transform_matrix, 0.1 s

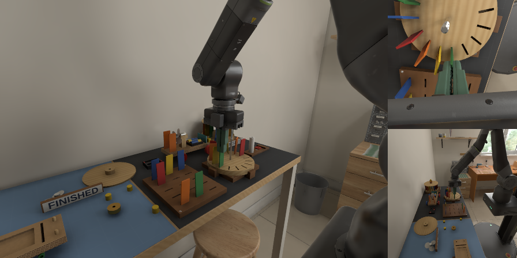R 477 -81 894, 0 0 -100, -97 -22 0, 2. Base. Camera 93 339 1117, 75 -60 -28, -63 -78 0
matrix: 0.224 -0.975 0.001 0.477 -0.975 -0.224 0.000 -0.081 0.000 -0.001 -1.000 0.894; gripper: 0.002
base: 0.000 0.000 0.000

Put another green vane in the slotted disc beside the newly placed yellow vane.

matrix: 0.222 -0.975 0.001 0.477 -0.975 -0.222 0.001 -0.081 0.000 -0.001 -1.000 0.890; gripper: 0.000
